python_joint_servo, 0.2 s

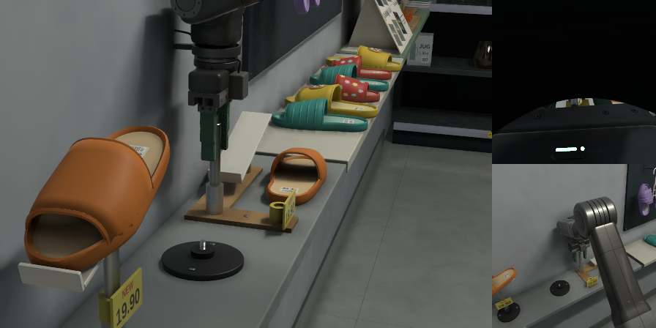R joints 47 53 58 0 69 -6, 440 -508 112, 0 0 -100, -65 -76 0, 50. Torso joints 431. Camera 900 554 464, -41 -86 -31, -90 43 2
arm.servo_j([0.826, 0.918, 1.021, 0.001, 1.201, -0.113])
arm.gripper.move(0.050)
torso.move(0.431)

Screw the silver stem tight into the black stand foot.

arm.servo_j([0.826, 0.919, 1.019, 0.001, 1.203, -0.114])
arm.gripper.move(0.010)
